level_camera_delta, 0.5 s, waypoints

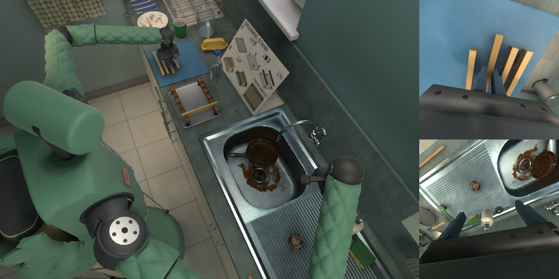R 367 920 301, 0 100 0, -16 0 99, 110. L -224 1242 1195, 0 100 0, -92 0 -39, 11. Base. Camera 2140, 0 87 49, 100 0 0

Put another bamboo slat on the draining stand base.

L507451485500501500489 B500500500
